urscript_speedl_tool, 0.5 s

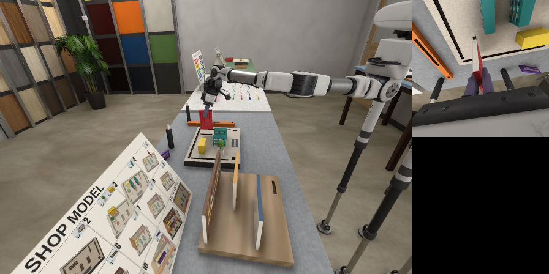R -25 397 944, -33 94 4, -12 0 -99, 9. Base. Camera 549, -2 49 87, 100 5 0

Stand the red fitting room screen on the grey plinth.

speedl(in_tool([0.010, -0.004, 0.038, 0.01, 0.01, 0.04]), a=5)
rq_move(240)
set_base([0.000, 0.000, 0.000])
